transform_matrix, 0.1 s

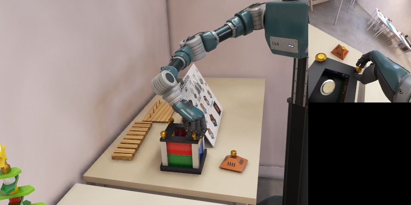R 587 29 161, 0 1 -100, -49 87 1, 21, tips 15 29 125, 24 66 125, 6 64 125, -10 40 66, -21 39 59. Base. Camera 1222 891 714, -45 -81 -36, -85 51 -9
matrix: -0.872 -0.489 0.000 0.587 -0.489 0.872 0.011 0.029 -0.005 0.010 -1.000 0.161; gripper: 0.021; thumb: 0.015 0.029 0.125; index: 0.024 0.066 0.125; middle: 0.006 0.064 0.125; ring: -0.010 0.040 0.066; little: -0.021 0.039 0.059
base: 0.000 0.000 0.000

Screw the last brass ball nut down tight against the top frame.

matrix: -0.747 -0.664 0.002 0.588 -0.664 0.747 0.001 0.030 -0.002 0.000 -1.000 0.162; gripper: 0.014; thumb: 0.015 0.035 0.123; index: 0.023 0.062 0.125; middle: 0.006 0.062 0.124; ring: -0.010 0.040 0.065
